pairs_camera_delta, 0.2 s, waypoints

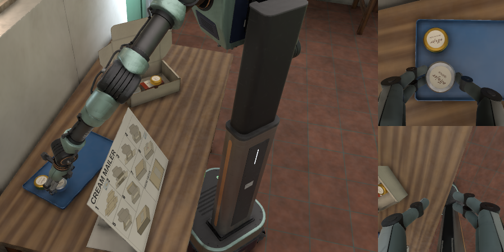R 177 -390 1773, -18 72 67, 98 5 21, 44, tips 0 -31 146, 12 30 146, -12 30 146. L -472 206 1347, -34 54 77, 51 -58 64, 48, tips 0 33 145, 12 -32 146, -12 -33 147. Base. Camera 1944, 5 -71 -70

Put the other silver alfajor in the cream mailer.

R: position x=+0 y=+0 z=+0 rotation rx=-0.1 ry=+0.0 rz=+0.0 grip=+1 thumb thumb_x=+0 thumb_y=+0 thumb_z=+0 index index_x=+0 index_y=+1 index_z=+0 middle middle_x=+0 middle_y=+0 middle_z=+0 | L: position x=+7 y=-42 z=+29 rotation rx=+0.2 ry=+4.2 rz=+4.3 grip=-15 thumb thumb_x=+0 thumb_y=-14 thumb_z=-3 index index_x=+0 index_y=+11 index_z=-2 middle middle_x=+0 middle_y=+11 middle_z=-2 | base forward=+0 left=+0 turn_left=+0.0
